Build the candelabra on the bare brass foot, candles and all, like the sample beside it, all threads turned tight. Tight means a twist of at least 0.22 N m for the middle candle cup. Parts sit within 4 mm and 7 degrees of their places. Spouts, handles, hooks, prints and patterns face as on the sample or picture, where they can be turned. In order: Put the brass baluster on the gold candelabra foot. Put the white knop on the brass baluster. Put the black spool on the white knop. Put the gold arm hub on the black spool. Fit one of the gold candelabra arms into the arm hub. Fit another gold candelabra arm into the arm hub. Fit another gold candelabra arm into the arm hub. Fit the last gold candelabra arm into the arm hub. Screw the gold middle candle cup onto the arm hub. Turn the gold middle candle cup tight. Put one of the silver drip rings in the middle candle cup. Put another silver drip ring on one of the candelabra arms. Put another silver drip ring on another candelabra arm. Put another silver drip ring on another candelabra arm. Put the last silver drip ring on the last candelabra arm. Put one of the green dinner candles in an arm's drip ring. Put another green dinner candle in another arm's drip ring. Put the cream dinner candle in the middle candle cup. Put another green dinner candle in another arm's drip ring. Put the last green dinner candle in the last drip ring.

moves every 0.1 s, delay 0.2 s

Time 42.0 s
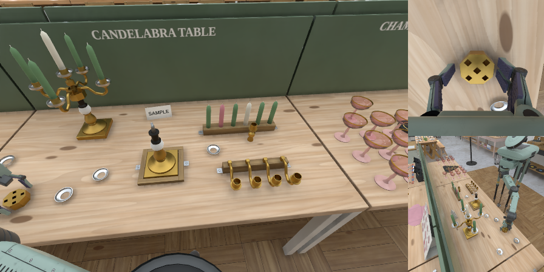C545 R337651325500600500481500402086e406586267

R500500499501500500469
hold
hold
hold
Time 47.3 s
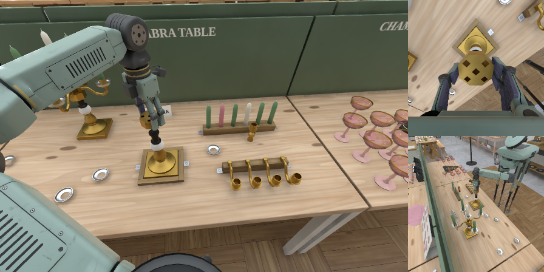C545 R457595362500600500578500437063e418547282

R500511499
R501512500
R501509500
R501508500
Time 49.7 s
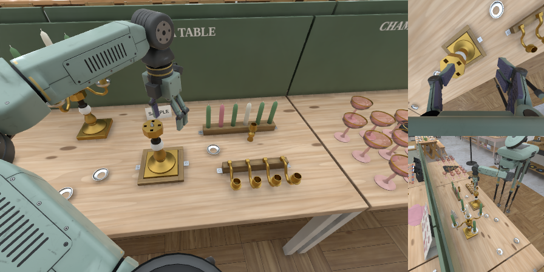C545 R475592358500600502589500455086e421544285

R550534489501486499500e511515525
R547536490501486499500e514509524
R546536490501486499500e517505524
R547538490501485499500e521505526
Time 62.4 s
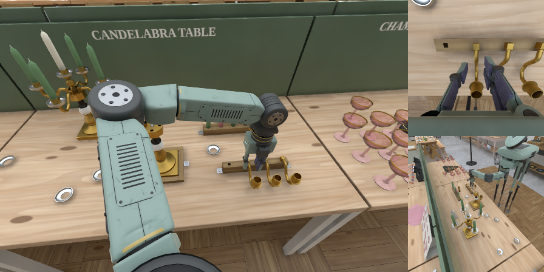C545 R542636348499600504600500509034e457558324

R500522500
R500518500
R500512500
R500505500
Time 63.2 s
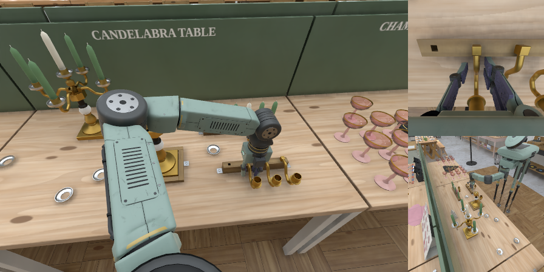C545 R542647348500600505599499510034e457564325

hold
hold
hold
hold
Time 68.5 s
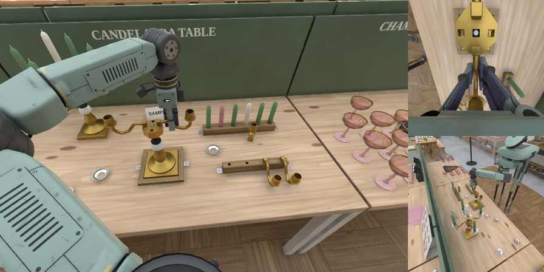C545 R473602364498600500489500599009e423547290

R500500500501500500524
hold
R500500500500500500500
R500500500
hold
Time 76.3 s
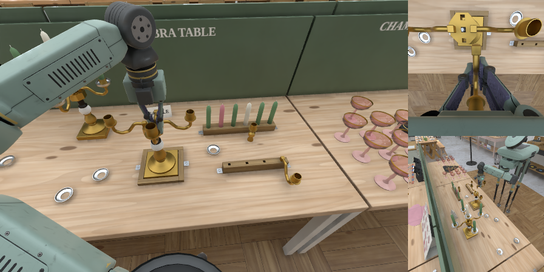C545 R463587346501600501599499511009e414550275

hold
hold
hold
R500501501
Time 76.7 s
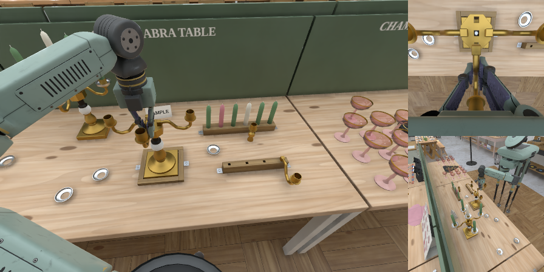C545 R459591347500600501599500511009e412552272

R500503501
R500505501
R500506500500500499500
R500506500
R500505500
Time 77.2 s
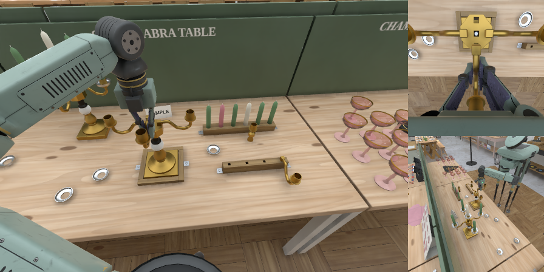C545 R459592347500600501599500511009e412552272

R500505500
R500505500
R500505500
R500506500
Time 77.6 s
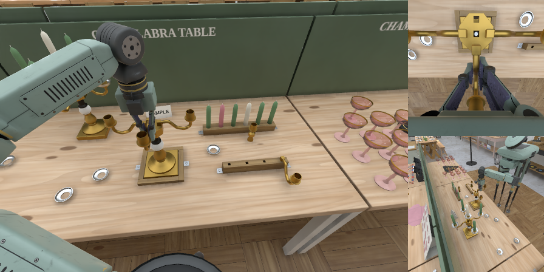C545 R459595347501600501599499511009e411554272

R500506500
R500507500
R500506500
R500505500
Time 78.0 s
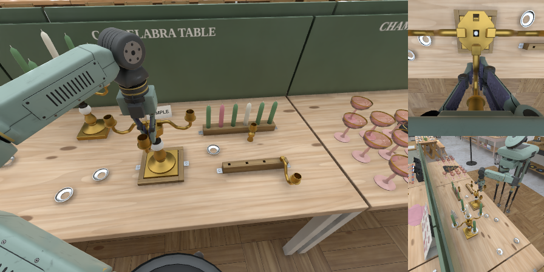C545 R459597347501600501599499511009e411555272

R500505500
R500506500
R500506500
R500505500
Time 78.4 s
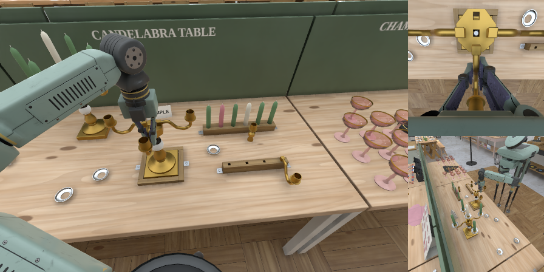C545 R459600347501600501599499511009e410556271

R500503500
hold
hold
R500500500
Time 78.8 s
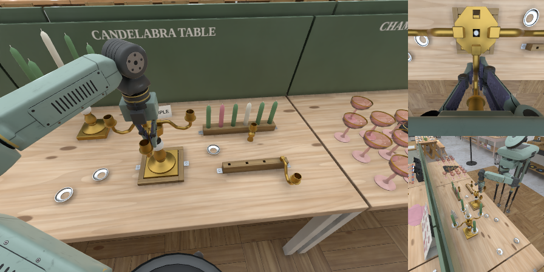C545 R459602347501600501599499511009e410557271

hold
R500500500501500500524
hold
hold
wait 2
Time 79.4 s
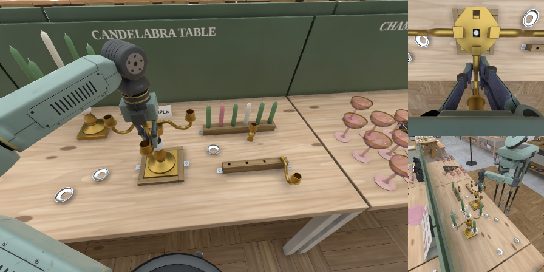C545 R459602347501600502599499511017e410557271

hold
R500496500
R500488500
R500479500
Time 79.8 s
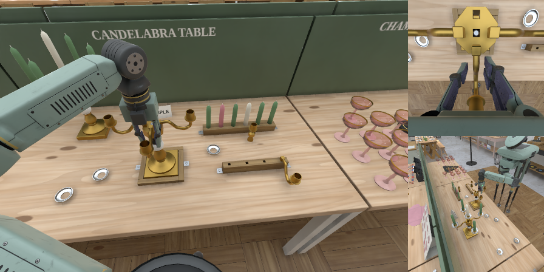C545 R459602347501600502599499511034e410557271

R500473500
R507470501
R518469501
R534474502
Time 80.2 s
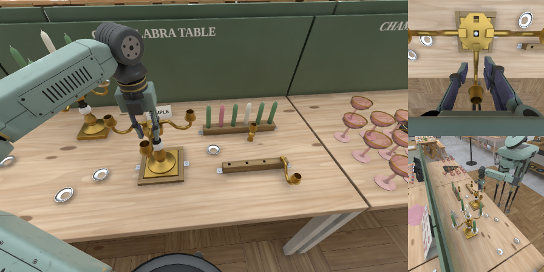C545 R459593347501600502599499511034e411553271

R550486502
R559499503
R562508503500501500500
R562512503e523495535
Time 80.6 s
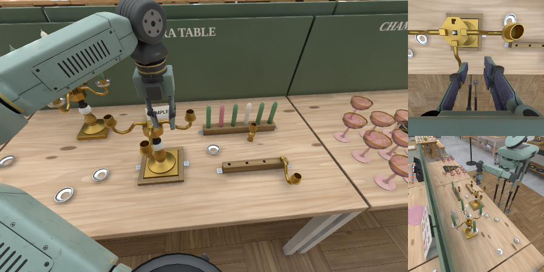C545 R475584348501600502599499511034e416546278

R561516502501500500500e525497536
R559518502501500500500e526508540
R560520502e529514543
R560521503e533511541
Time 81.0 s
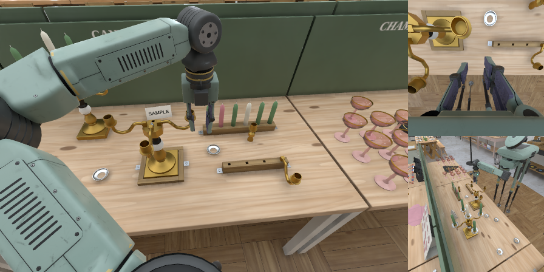C545 R500589349500600503599500510034e427542292

R560520503e538503536
R558518503501500500500e540501532
R560518502
R559517503
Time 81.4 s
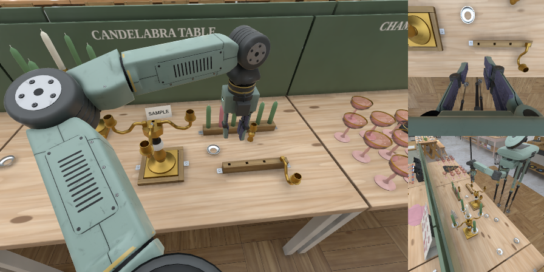C545 R525598350500600503600500510034e441546309

R560516503501501499500
R559517503
R558521503502500499500
R554528503
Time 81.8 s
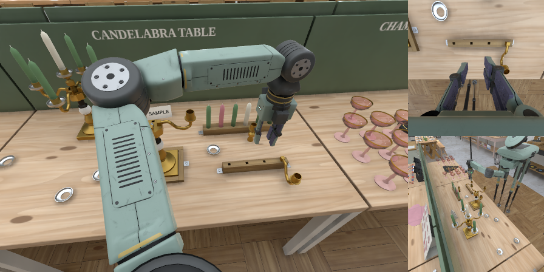C545 R550605350499600503600500509034e461546321

R548537503501500500500
R537544503
R525549502
R513545501
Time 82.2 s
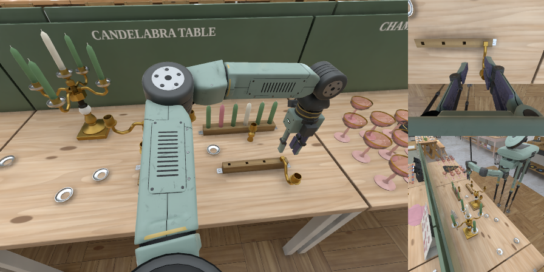C545 R572618351499600504600501509034e482551329

R505534501
R501519501
R499508501
hold
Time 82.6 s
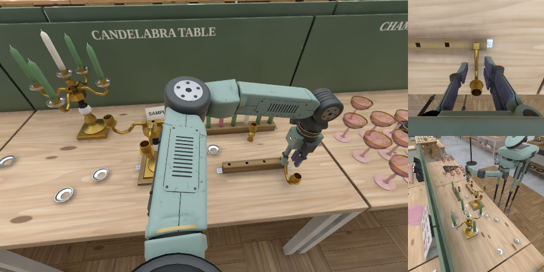C545 R577635352499600505600501509034e490560332

hold
R500499500
hold
hold
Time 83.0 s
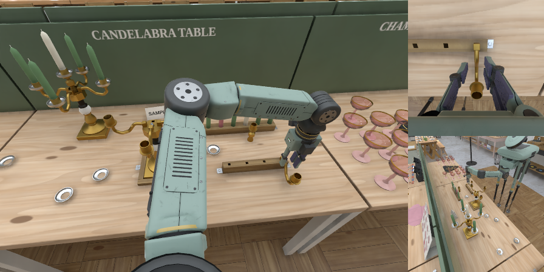C545 R577636352499600505600500509034e490561332

hold
R500499500
hold
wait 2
R500507500
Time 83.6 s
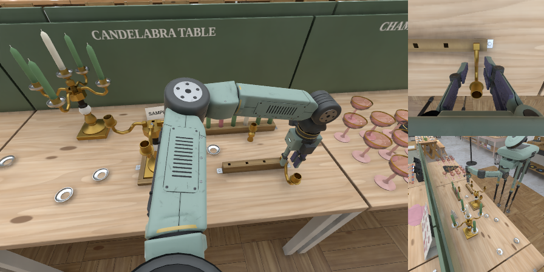C545 R577635352499600505600500509034e490561332

R500515500
R501521500
R501523500500499500500
R500521500
R500516500
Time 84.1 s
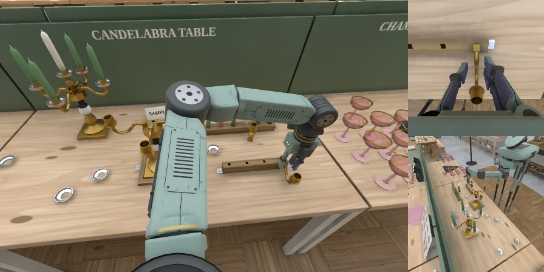C545 R577640352499600505600500509034e490563332

R500508500
hold
hold
R500500500
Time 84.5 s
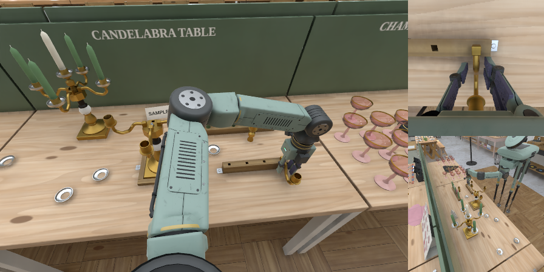C545 R577647352499600505599500510034e491567333

hold
hold
hold
R500501500
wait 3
R500500500500500500466
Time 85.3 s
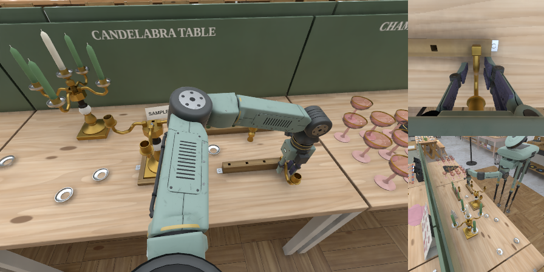C545 R577647352499600505599500510034e491567333

hold
hold
hold
hold
hold
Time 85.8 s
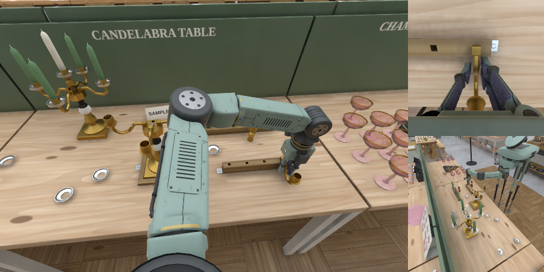C545 R577647352499600505599500510016e491567333

hold
hold
R500495500e498502500
R500486499e497497500
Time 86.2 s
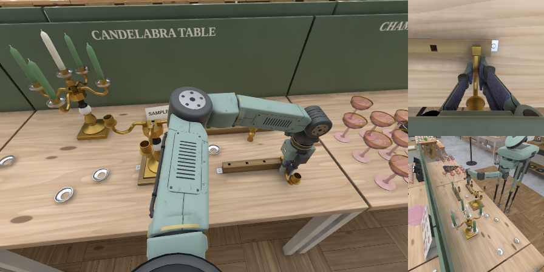C545 R577647352499600505599500510010e491567333

R500477499
R500472499
R496465502499505500500
R488457507499514500500
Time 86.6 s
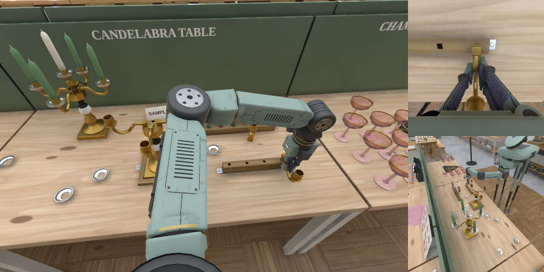C545 R577641351499600505599500510009e490566333

R479452512500523500500
R473453515500530500500
R469458517499533500500
R467462519499534500500
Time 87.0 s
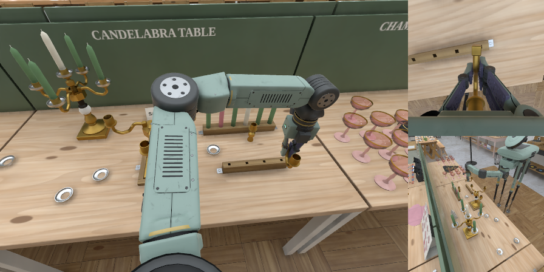C545 R571623355501600505599500486009e484558331

R465464519500534501500
R462465519500535501500
R460467519500535501500
R457467520500535501500
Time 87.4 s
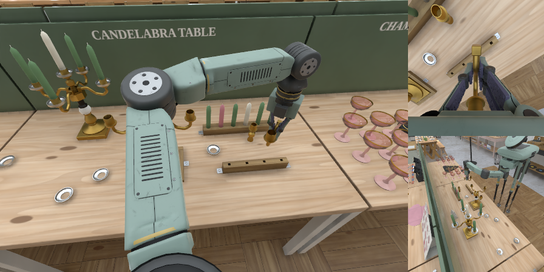C545 R557607362503600504581500441009e473554328

R456469518500534501500
R453470518500535501500
R451473516499534501500
R449475515500534501500
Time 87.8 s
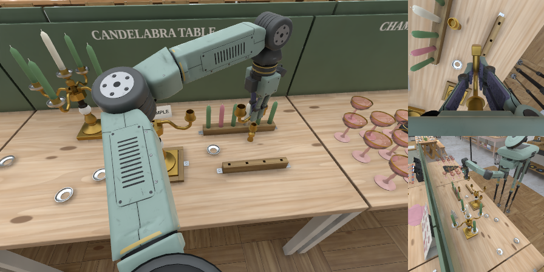C545 R539593370504600502543500410009e462552324

R448478513500534501500
R445480511500535501500e479495487
R446484509500534501500e479491484
R445487507501535501500e478494484
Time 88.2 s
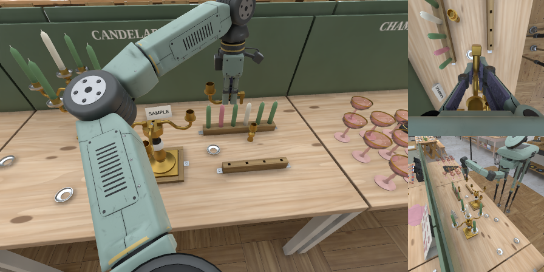C545 R517583376504600500495500400009e453551319

R447491505501535501500e478499485
R448494504500534501500e480494483
R449497502500534501500e481495483
R448499500501535501500e480499483
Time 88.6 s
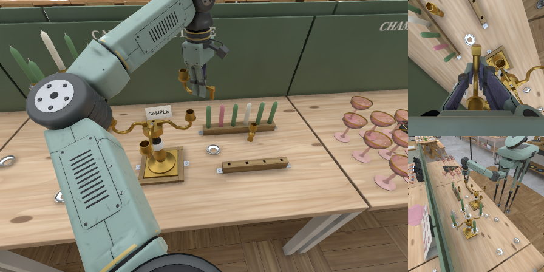C545 R495578379503600499447501415009e444549313

R448503499501535501500e479498480
R448507498500535501500e480500481
R452514498500533501500e480508484
R455525498501531500500
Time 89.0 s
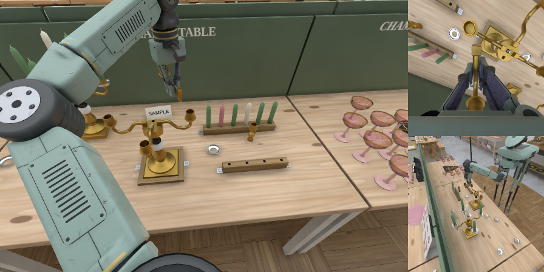C545 R473578379502600498413501450009e435548305

R466528498501524500500e481516486
R480526498500514501500e488506488
R493518499500506501500e495498493
Re498497496
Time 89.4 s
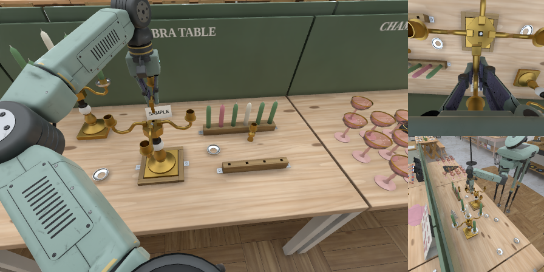C545 R456588378501600499401501487009e427553299

hold
hold
hold
R500500500
R500502500
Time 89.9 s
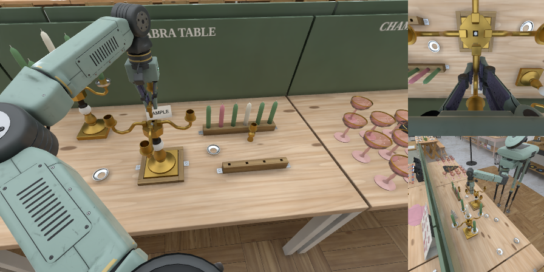C545 R455591378500600499401500490009e425553297

R500504500
R501506500
R501506500500499501500
R501506500
R500505500
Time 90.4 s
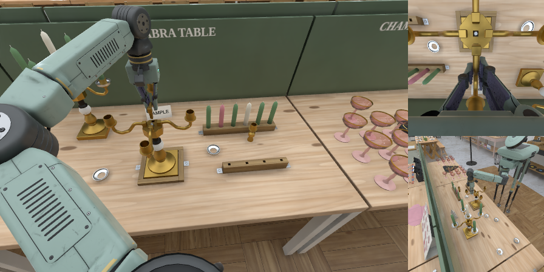C545 R455593378500600499401500490009e425553297

R500505500
R500505500
R500506500
R500506500
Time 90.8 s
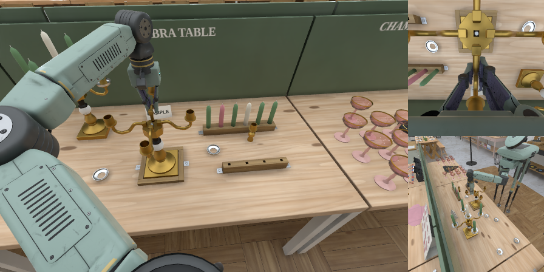C545 R456595378500600498401499489009e424554297

R500506500
R500505500
R500505500
R500505500
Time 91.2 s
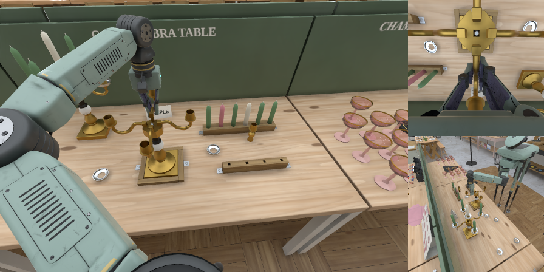C545 R456598378499600498401499489009e424556297

R500506500
R500506500
R500506500
R500505500
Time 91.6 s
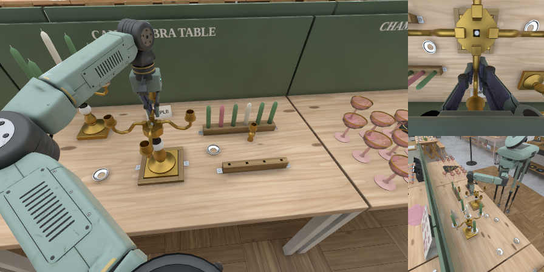C545 R456600378500600498401499489009e424557297

hold
hold
hold
R500500500500500500540
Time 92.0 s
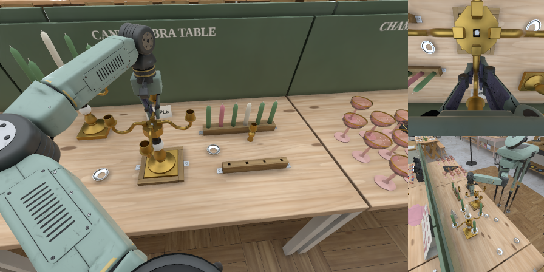C545 R456602378500600498401499489009e423558297

hold
hold
hold
hold
hold
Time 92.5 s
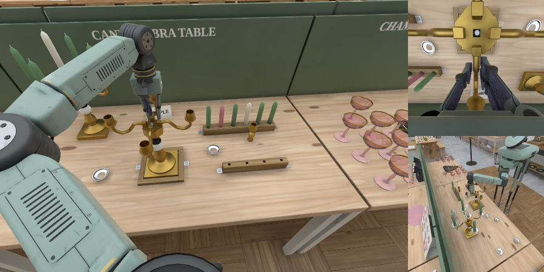C545 R456602378500600498401499489021e423558297

hold
hold
R500496500
R500487500
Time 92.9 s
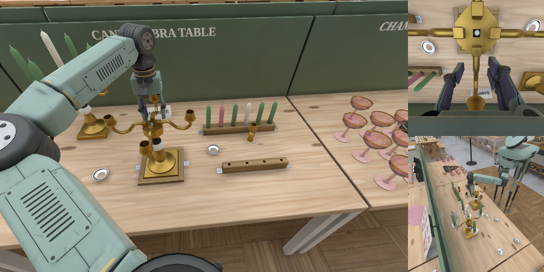C545 R456602378500600498401499489050e423558297

R500478500
R501474500
R508471502500495500500
R520470505500486500500
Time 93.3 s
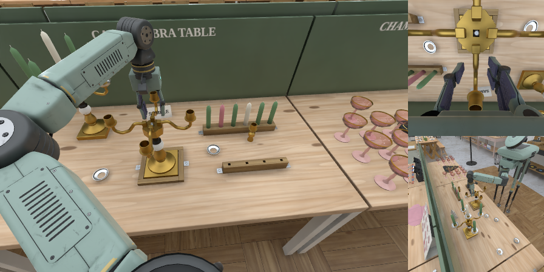C545 R456598378499600498401499489050e424555297

R533474507500477500500
R543482509500471500500
R548493510500468500500
R550500511500467500500
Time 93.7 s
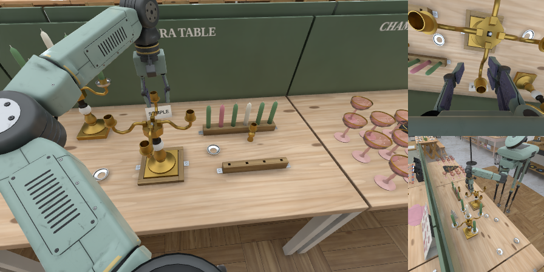C545 R463586380500600498404500471050e430549301

R553504511501466500500
R554507512501466500500
R554512512501467500500
R554516512500467500500
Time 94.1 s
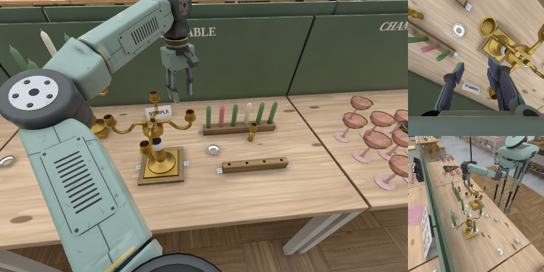C545 R484584384500600499428499431050e441545309

R555519511500467499500
R555522511501467499500
R552524511501467500500
R548525511501467500500
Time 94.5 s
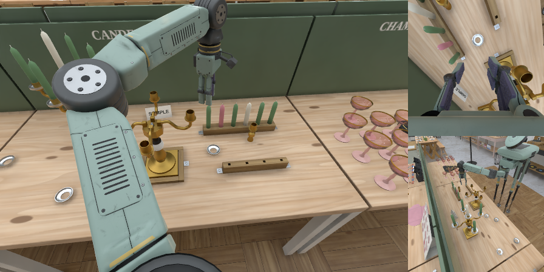C545 R507591389500600499468499405050e455545318

R547526511501467500500
R544526510501467500500
R543527509501467500500
R542529509500466500500
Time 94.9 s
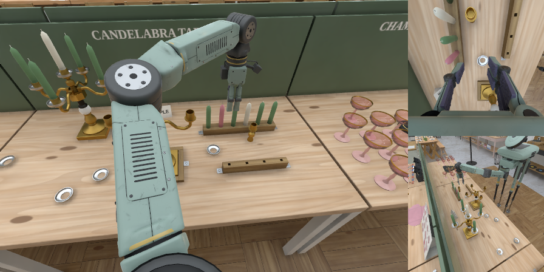C545 R527601394500600500514500401050e469549325

R538531509500468500500
R536534508501469500500
R527532506501476500500
R517526503501485500500
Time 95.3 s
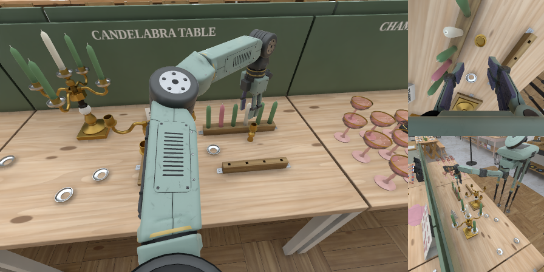C545 R545613397500600499559499419050e486555330

R507516502501493499500
hold
hold
hold
